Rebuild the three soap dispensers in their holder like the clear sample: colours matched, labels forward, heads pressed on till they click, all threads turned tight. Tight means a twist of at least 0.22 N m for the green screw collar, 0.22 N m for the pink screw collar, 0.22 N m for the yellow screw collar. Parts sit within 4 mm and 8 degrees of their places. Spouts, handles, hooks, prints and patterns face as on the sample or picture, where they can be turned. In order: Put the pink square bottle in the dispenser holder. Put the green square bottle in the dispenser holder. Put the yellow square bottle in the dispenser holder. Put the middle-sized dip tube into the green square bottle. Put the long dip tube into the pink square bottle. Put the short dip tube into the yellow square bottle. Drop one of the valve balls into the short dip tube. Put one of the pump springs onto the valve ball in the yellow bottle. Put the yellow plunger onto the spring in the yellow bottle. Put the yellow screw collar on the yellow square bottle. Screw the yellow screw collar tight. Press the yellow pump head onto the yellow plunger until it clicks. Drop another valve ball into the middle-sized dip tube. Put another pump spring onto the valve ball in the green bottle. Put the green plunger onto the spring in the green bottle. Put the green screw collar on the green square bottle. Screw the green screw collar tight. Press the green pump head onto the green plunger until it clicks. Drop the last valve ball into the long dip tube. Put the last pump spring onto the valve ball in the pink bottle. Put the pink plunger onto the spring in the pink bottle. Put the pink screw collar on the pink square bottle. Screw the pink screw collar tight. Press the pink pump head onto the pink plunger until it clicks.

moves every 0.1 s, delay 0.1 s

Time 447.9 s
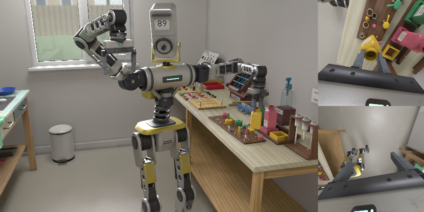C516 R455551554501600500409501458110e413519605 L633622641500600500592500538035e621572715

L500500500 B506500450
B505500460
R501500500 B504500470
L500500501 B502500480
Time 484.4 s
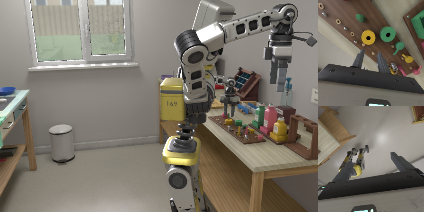C516 R590551480500600501481501402110e522519476 L608650704501600499573499432037e538580706

L476517522
L485513514500501500500
L493508507
hold
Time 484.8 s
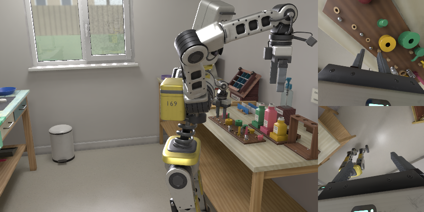C516 R590551481500600501481501402110e522519476 L599656713500600500572500430037e530582703

L500500500
hold
hold
L500500500
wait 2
L501506500500500500485
L501512500
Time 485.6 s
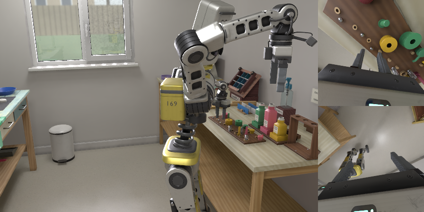C516 R590551480500600501481501402110e522519476 L598656713500600500572500430037e530582703

L501517500
L501518500
L500514500e504503501
L500509500e502505500
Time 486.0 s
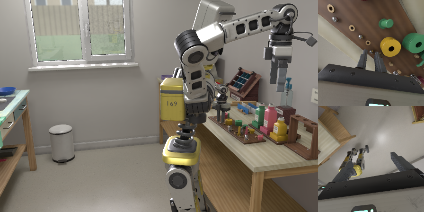C516 R590551480500600501481501402110e522519476 L599663713500600500572500430022e532582704

hold
hold
hold
L500500500500500500488
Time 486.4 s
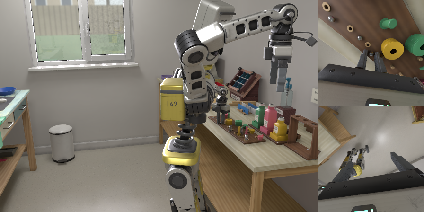C516 R590551480500600501481501402110e522519476 L599665713500600500572500430022e533583704

hold
hold
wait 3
L500491499
L502481498
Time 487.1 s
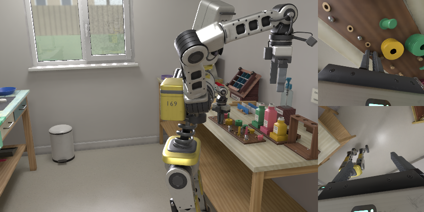C516 R590551480500600501481501402110e522519476 L599665713500600500572500430011e533583704

L509472491
L518467483e509497503
L527469475e517500505
L532474471e526499507
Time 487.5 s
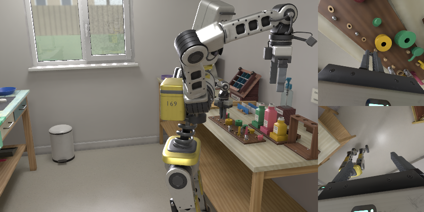C516 R590551480500600501481501402110e522519476 L603654709500600500572500430011e533581704

L534478469e533495508
L534481467e536495507
L535483466e539494505
L536484466e544494502
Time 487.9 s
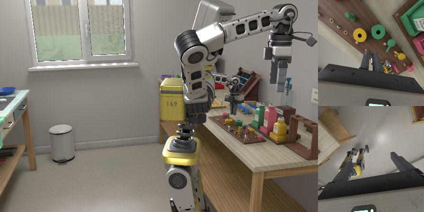C516 R590551480500600501481501402110e522519476 L617644696500600500572500430011e546580708

L537485466
L536486466
L536487466
L537488466
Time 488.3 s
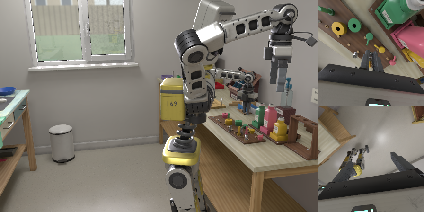C516 R590551480500600501481501402110e522518476 L633637681500600500572500430011e566576707

L537489466
L536489465
L536489465
L537490466
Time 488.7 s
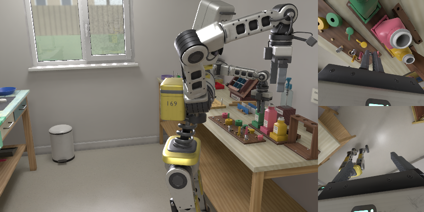C516 R590551480500600501481501402110e522519476 L649633666500600500572500430011e586571701

L537491466e541488472
L535491467
L527493474
L518496483
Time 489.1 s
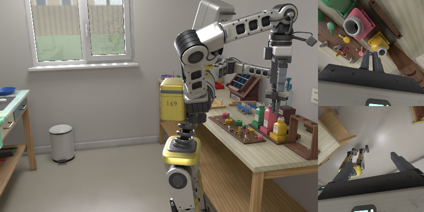C516 R590551480500600501481501402110e522519476 L664628651500600500572500430011e604567690

L510498492
hold
hold
hold
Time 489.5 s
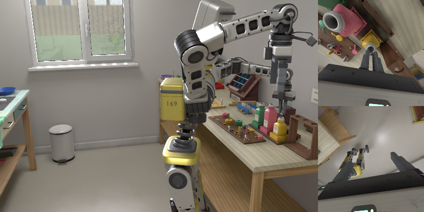C516 R590551480500600501481501402110e522519476 L669627646500600500572500430011e609566685

hold
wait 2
L499507500
L499514500
L500515500
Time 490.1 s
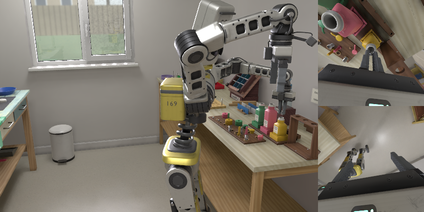C516 R590551480500600501481501402110e522519476 L669629646500600500572500430011e609566685

L500511500
L500506500
hold
hold
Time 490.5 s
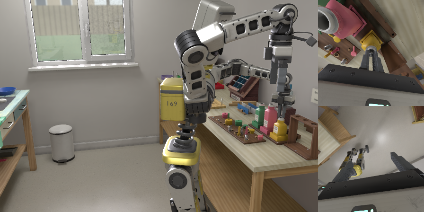C516 R590551480500600501481501402110e522519476 L669633646500600500572500430011e609568685

hold
L500500500500500500525
hold
hold
hold
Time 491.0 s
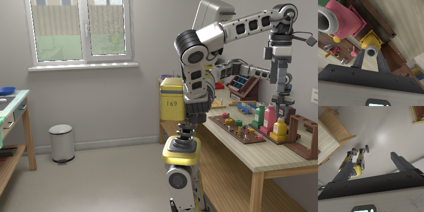C516 R590551480500600501481501402110e522519476 L669633646500600500572500430036e609568685

L498496500
L495489499
L485489498
L469498497
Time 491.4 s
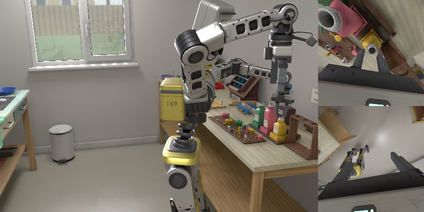C516 R590551480500600501481501402110e522519476 L668630646500600500572500430036e608567686

L456510496
L451519496
L451524495
L452526495
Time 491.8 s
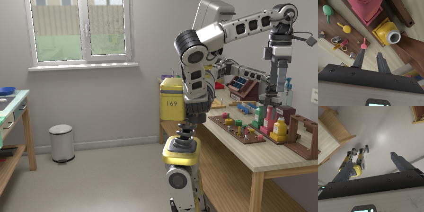C516 R590551481500600501481501402110e522519476 L649636645500600500572500430036e599569694

L452527495
L453529495e482507510
L460526496e486505508
L470519497e490505505
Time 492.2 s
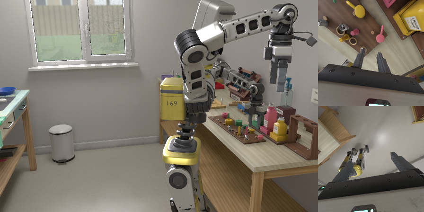C516 R590551481500600501481501402110e522518476 L628648642500600500572500430036e590573700

L481512498e494504503
L491505499e498501501
hold
hold
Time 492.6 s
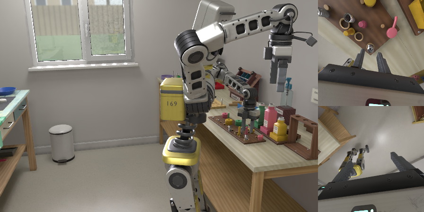C516 R590551481500600501481501402110e522519476 L622652642500600500572500430036e587575701

hold
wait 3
L500510500
L499518501
L498518501
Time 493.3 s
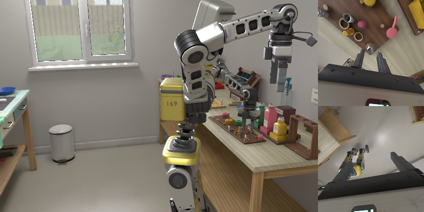C516 R590551480500600501481501402110e522519476 L622653642500600500572500430036e588575701

L499514500
L500508500
hold
hold
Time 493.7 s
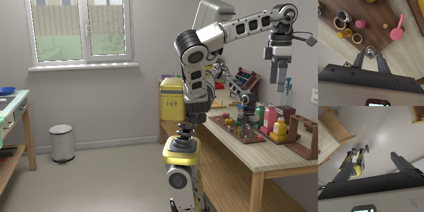C516 R590551480500600501481501402110e522519476 L621659642500600500572500430036e589576700

L500499500500500500481
hold
hold
L500500500500500500497
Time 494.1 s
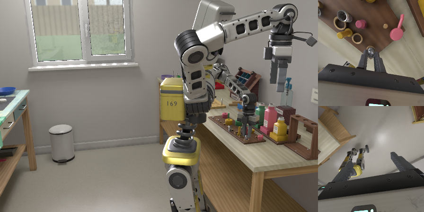C516 R590551480500600501481501402110e522519476 L621659642500600500572500430019e589576700

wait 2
L501491500
L503480500
L513469501
L524463503
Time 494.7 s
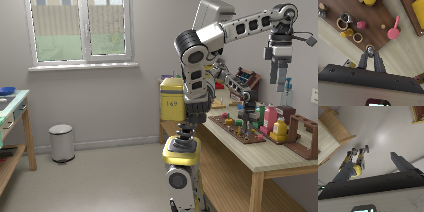C516 R590551481500600501481501402110e522519476 L622654642500600500572500430019e588575701

L533463504
L538465504
L542468504e518486489
L543471504
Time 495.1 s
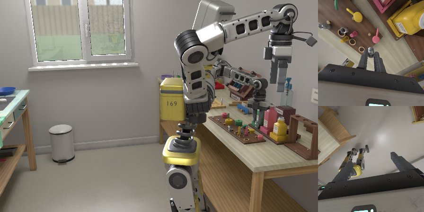C516 R590551481500600501481501402110e522519476 L637638644500600500572500430019e591572699

L544472505
L545474505
L546478504
L544482504
